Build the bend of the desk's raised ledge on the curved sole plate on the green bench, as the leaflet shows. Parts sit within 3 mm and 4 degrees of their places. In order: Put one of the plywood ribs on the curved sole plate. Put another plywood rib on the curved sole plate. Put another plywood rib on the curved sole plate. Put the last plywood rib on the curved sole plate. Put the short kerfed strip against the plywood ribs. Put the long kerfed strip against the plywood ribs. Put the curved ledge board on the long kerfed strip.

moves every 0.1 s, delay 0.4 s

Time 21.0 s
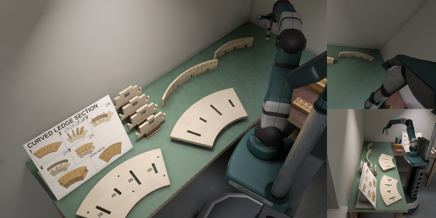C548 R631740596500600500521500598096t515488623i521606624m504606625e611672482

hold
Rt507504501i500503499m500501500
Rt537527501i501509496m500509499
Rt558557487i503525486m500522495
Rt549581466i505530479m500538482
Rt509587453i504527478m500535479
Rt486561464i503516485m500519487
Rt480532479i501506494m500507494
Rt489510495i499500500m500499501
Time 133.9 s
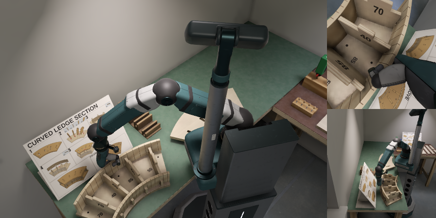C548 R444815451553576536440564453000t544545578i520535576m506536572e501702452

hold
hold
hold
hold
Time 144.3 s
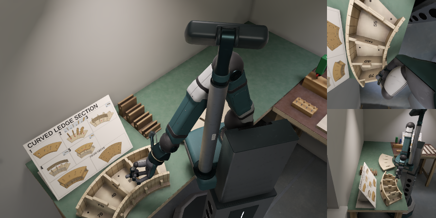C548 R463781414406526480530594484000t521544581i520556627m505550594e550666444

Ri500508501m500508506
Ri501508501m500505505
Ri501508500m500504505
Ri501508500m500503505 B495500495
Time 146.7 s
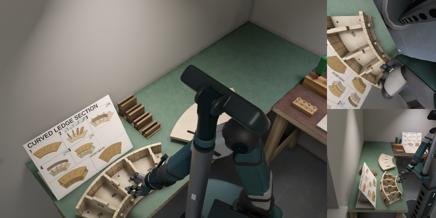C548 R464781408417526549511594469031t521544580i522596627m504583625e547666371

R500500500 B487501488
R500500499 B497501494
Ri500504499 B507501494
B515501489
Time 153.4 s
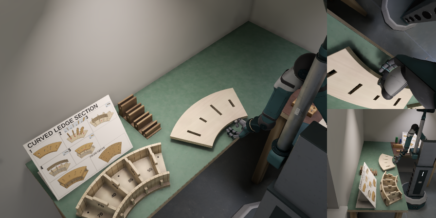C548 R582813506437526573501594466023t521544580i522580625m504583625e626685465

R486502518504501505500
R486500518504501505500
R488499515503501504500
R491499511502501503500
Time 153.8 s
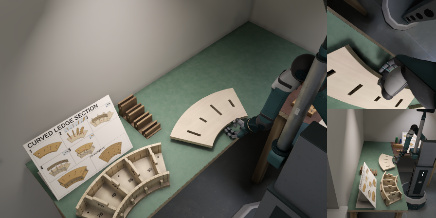C548 R579816509437525573500595468023t521544580i522580625m504583625e623688467

R494499507502500503500
R496499505
R498500502501500501500
R499500501
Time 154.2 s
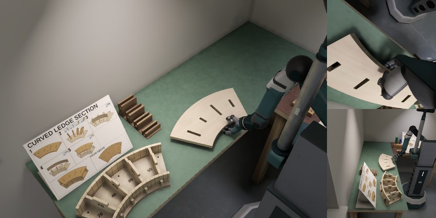C548 R575816515436518575494596472023t521544580i522580625m504583625e622691470

hold
hold
hold
Ri500488500m500491500
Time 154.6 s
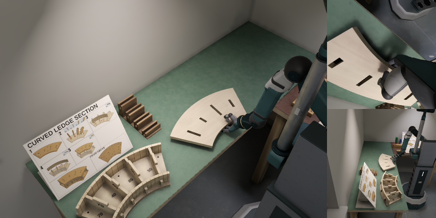C548 R573815517436515576491596474023t521544580i522580625m504583625e621693471

hold
Ri499488500m500489500
Ri499488499m500486498
Ri499487498m500486497
Rt499501500i499485497m500485496
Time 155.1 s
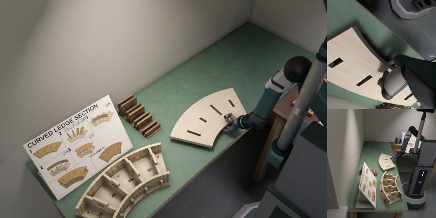C548 R573815517436515576491596474021t521544580i522578625m504582625e621693471

Ri499483496m500485495
Rt498502499i499482495
Ri499483495m500487495
Rm500488495
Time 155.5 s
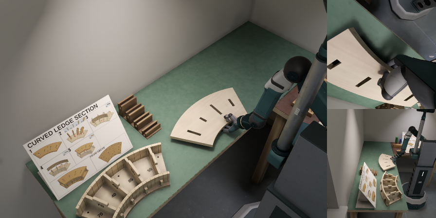C548 R573816517436515576492596474015t521543581i521570626m504574626e621693471

Rt501502499m501489495
hold
R500497499
R500495499501500502500
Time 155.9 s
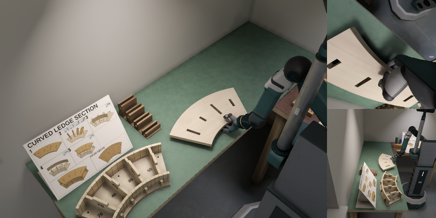C548 R573816517436516576492596473014t519543581i521569626m504574626e621693471

R500491498
R500485498502500503500
R500479498503500504500
R500470499503500505500
R500464498503500505500
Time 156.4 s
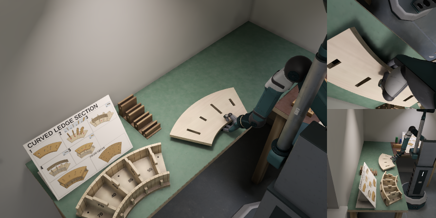C548 R573815518437516576492596473014t519542581i521569626m505574625e622692470

R500461499
R501462499502500503500
R500465499502500503500
R500469499502500504500
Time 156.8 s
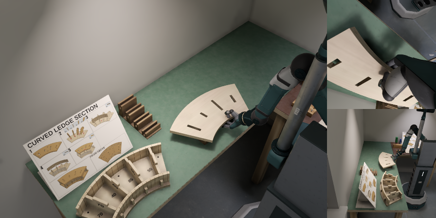C548 R573804517436511576488596476015t519542581i521570626m505574625e627685466

R500475499502500503500
R500480499502500503500
R500487499
R499491499
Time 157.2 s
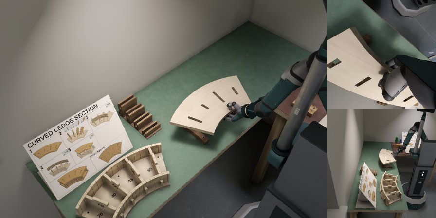C548 R573790517436509576487597478015t519542581i521570626m505574625e636676459

hold
hold
R500498499
R500498499501500502500
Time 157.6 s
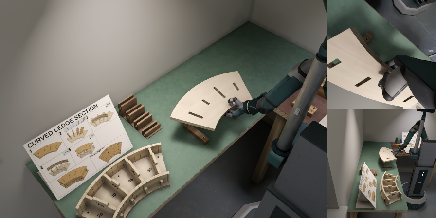C548 R573785517436507576485597478014t519542581i521570626m505574625e639673456

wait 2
R500498499501500502500
hold
B498500500
R500498499501500502500 B493500500
B484500500
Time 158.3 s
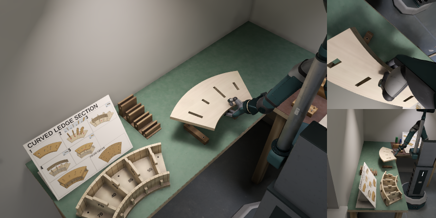C548 R573784517436507576485597479014t519542581i521570626m505574625e639673456

B475500500
B467500499
B459500498
B452500498
B446500498
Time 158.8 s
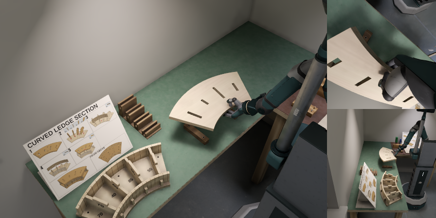C548 R570784514436506576485597479014t519542581i521570626m505574625e635673452

B440500499
B435500499
B430500500
B427500500
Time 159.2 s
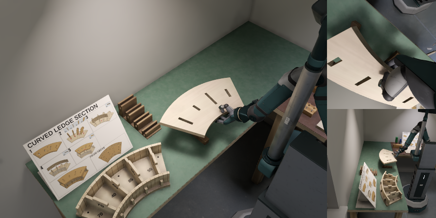C548 R557784503436506576485597479014t519542581i521570626m505574625e621673440

B425500500
B425500500
B425500501
B426500501
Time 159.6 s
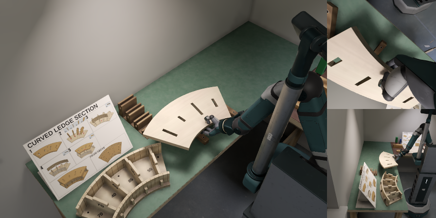C548 R537784484436506576485597479014t519542581i521570626m505574625e600673421

B427500501
B431500500
B435500500
B440500500
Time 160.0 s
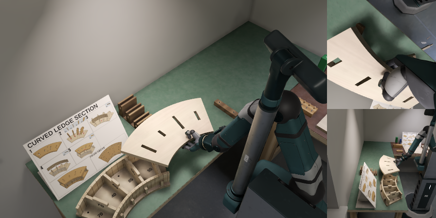C548 R514784464436506576485597479014t519542581i521570626m505574625e578673400

B445500500
B452500500
B459500500
B467500500
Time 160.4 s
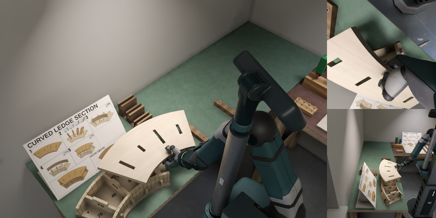C548 R496784447436506576485597479014t519542581i521570626m505574625e562673386

B475500500
B483500500
B492500501
hold
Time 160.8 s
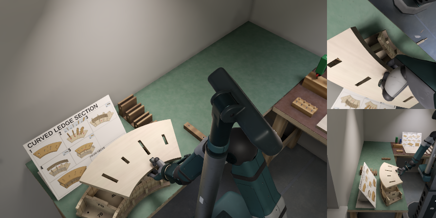C548 R481784433436506576485597479014t519542581i521570626m505574625e547673372

hold
hold
hold
hold
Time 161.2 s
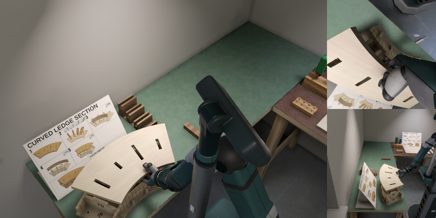C548 R475784428436506576485597479014t519542581i521570626m505574625e542673367

hold
R500499499500500501500
R499500497
R497501495498499500500
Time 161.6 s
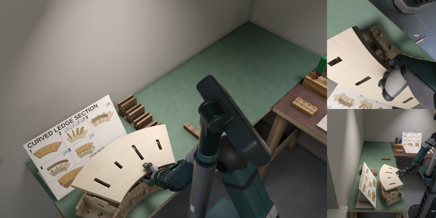C548 R475784428436506576485597479014t519542581i521570626m505574625e542673367

R496502493497499499500
R494503491496499498500
R493504490495499497500
R492505490495499497500
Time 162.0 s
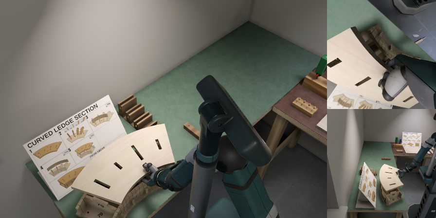C548 R475785428436507576485596478014t519542581i521570626m505574625e541673367

R492505490495499497500
R493504492496499497500
R495503495497499497500
R497503497498500498500
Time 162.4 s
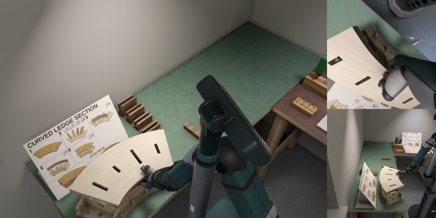C548 R472788424435517574491595471014t519542581i521570626m505574625e540673366

R498503498498500499500
hold
R499499499500500500500
R500498499
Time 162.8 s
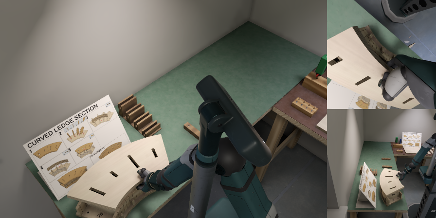C548 R470790422436525573497594465014t519542581i521570626m505574625e539674365

hold
hold
hold
hold
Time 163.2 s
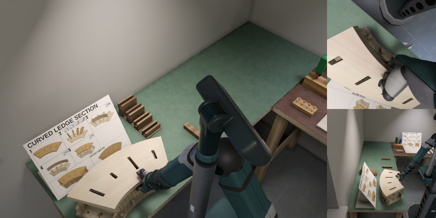C548 R470792422437528572499593463014t519542581i521570626m505573625e539674366

hold
hold
R500497498
hold
hold
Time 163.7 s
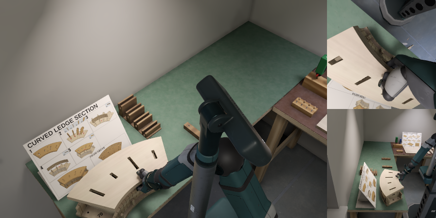C548 R470792422437529572500593463014t519542581i521570626m505573625e539674366

hold
R500495499
R500492499
R500490498
R501491498
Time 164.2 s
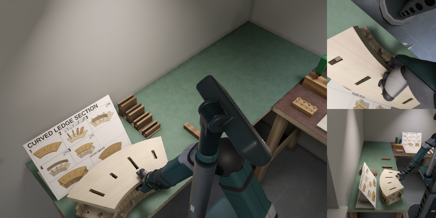C548 R470792422437529572500593463014t519542581i521570626m505573625e539674366

hold
R500496499
hold
hold
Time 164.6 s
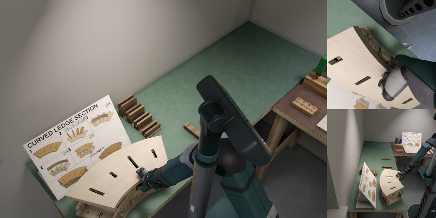C548 R470789421437529572500593463014t519542581i521570626m505573625e540673364

B496500500
B487500500
B478500499
B479500499
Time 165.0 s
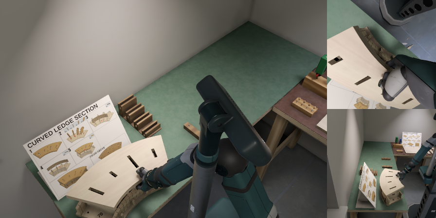C548 R470789422437529572500593463014t519542581i521570626m505573625e541673364

hold
hold
hold
hold
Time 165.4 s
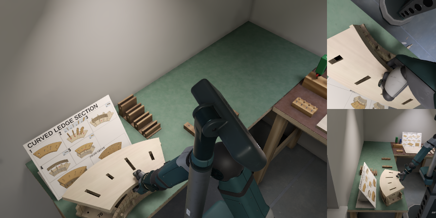C548 R465789418437529572500593463014t519542581i521570626m505573625e537673361

hold
hold
hold
R503499501
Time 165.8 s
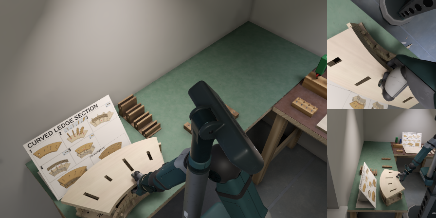C548 R465789417437529572500593463014t519542581i521570626m505573625e536673359

R504500502502499501500
R507502505503498500500
R510503507504498499500
R510504507504498499500
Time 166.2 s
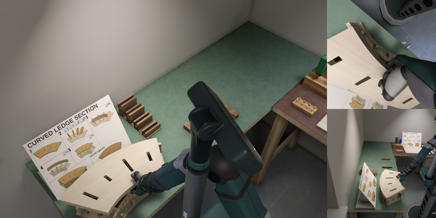C548 R465789417437529572500593463014t519542581i521570626m505573625e536673360

R509503506504498500500
R506502504503499500500
R504500502502499501500
R502499500
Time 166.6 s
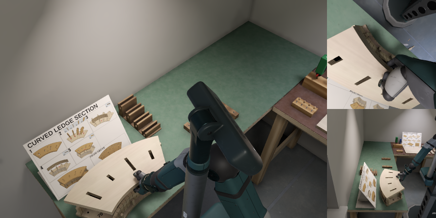C548 R468790419436528572503594466014t519542581i521570626m505573625e535673361

hold
R501498499
hold
hold
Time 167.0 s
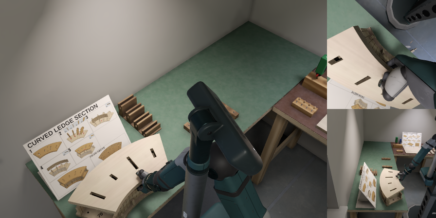C548 R470791421435527571505595469014t519542581i521570626m505573625e535674362

hold
R500500499501499501500
R500503500501499500500
R500504500
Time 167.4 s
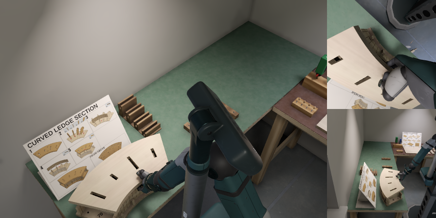C548 R470792421435527571505595469014t519542581i521570626m505573625e535674363

R500504499
R500503498
R500503498
R500503498499500500500
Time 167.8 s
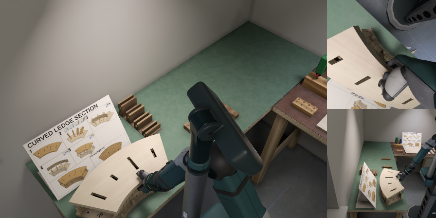C548 R470793422435527571507595469014t519542581i521570626m505573625e534675363

R500502499498500498500
R500500499498500497500
R500499499498500497500
R502499497498500497500
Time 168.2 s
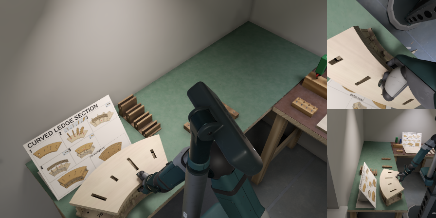C548 R470795422435528571507595469014t519542581i521569626m505573624e533676364

R503499495498500498500
R503499495t502501500i501500500m499504502
R504499495i501501499m499508503
R506500493t503501499i501501499m498511503
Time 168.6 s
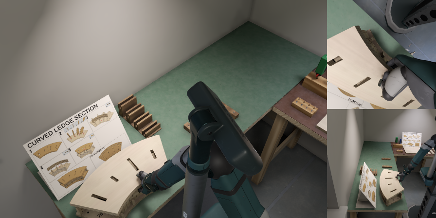C548 R470796422436534569511593465011t520543581i521567626m505571624e533676364

R507503492t500501500i500497498m499508501
R508505491i499491497m500505500
R507505493500500500500i499490497m501503499
Rm502504498
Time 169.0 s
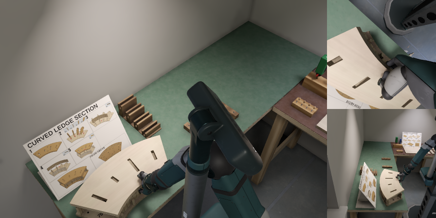C548 R471796420437535569512593464016t522544580i522572626m503576627e534675364

Rm502500498
Rm502500499
R500499500m501499501
R502500498m500498502
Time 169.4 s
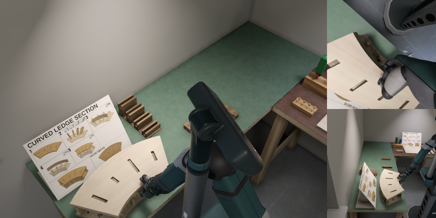C548 R473798418436535569512593464013t521544581i522570624m504575625e534675363

R506503494501500502500m498497503
R510506491502500503500m497498503
R509507492m496500502
R507507494501500501500m497503500
R503506497501500501500m499505498
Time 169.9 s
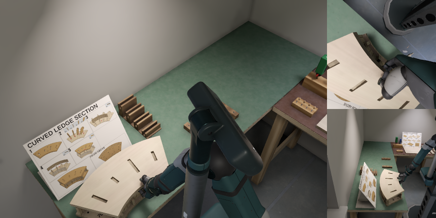C548 R473798417436535569512593464012t521545581i522569624m505573625e533675363

R502506498501500501500m502509497
R502506498m503502498
R502507498m502499500
R501506499m501497501
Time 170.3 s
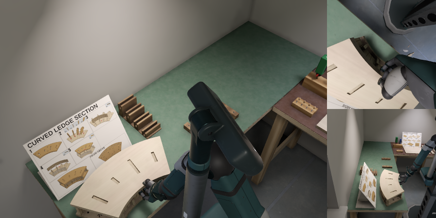C548 R476801415435531570509594466010t521545581i521567624m502571627e533676364

R500506500m500498501
R501506499
R503505497m500499500
R505503494499500499500
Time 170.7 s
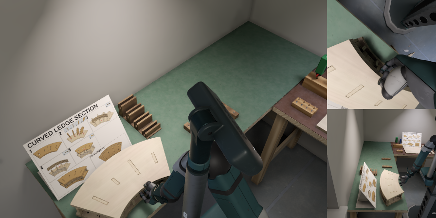C548 R477804414435530570508594467010t521545581i521564623m504576625e530678366

R508499491498500498500
R514493485496500495500
R517483482494500493500
R512468486494500492500
